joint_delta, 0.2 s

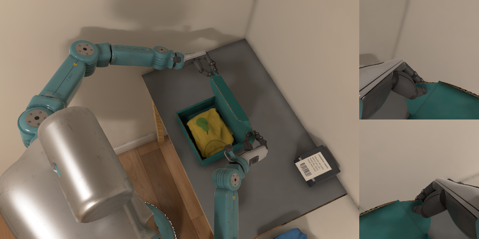R joints 26 26 -38 111 -14 -55 124, 580 -125 207, 65 63 -42, 70 -72 0, 0, tips 15 38 124, 21 51 125, 4 54 126. L joints 79 39 -99 67 15 10 141, 667 147 209, 17 -89 -42, -98 -19 0, 0, tips 15 -34 125, 22 -47 124, 4 -50 125. Torso joints 345. Base. Camera 89 -273 1254, 30 32 -90, 73 -68 0

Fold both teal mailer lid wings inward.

R495494491512475475517500t501511497i500494497m500495498 L480519533544500453483500t501484495i499505498m500503499 B500500500
